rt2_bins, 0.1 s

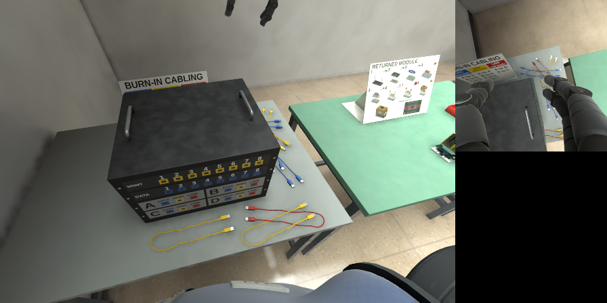R 900 -201 1364, 32 4 -95, -17 -98 -9, 99, tips 0 -85 176, 15 36 185, -15 36 185. Base. Head -7 49. Camera 134 -15 1563, 64 -8 -76, -13 -99 0

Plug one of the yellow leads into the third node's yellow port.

0 128 128 128 128 128 128 129 128 131 128 128 127 127 128 123 126 128 128 128 128 128
